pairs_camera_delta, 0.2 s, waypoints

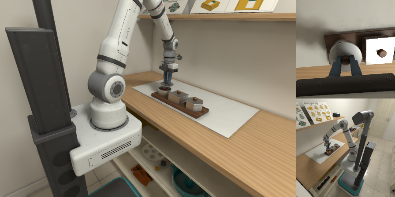R 119 -105 972, -4 90 43, 65 35 -67, 20. Base. Camera 433, 4 -90 -43

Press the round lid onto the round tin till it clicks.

position x=-8 y=+7 z=+6 rotation rx=+0.1 ry=-0.1 rz=+0.2 grip=-20
